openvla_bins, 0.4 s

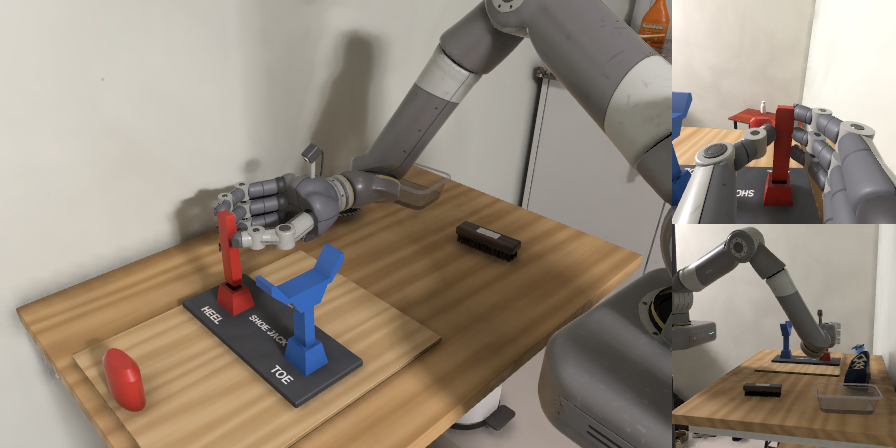R -146 11 883, -77 32 -55, -64 -40 66, 18, tips 0 -22 176, 30 20 178, 0 19 178, -30 19 178. Base. Camera 588, -1 -87 -49

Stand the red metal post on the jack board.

128 134 132 128 128 128 5 128 128 128 128 128 128 128 128 128 128 128 128 128 128 128
